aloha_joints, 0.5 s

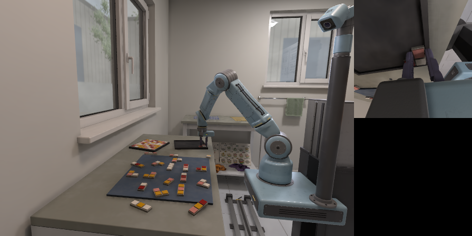R joints 16 36 -33 110 15 50 2, 424 -306 25, -1 1 -100, -98 -17 1, 23. Torso joints 464. Base. Camera 413 978 386, 14 -98 -15, -99 -14 1
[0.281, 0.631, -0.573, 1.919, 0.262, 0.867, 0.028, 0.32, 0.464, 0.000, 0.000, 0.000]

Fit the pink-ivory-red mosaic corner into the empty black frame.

[0.281, 0.629, -0.574, 1.922, 0.262, 0.866, 0.028, 0.53, 0.464, 0.000, 0.000, 0.000]
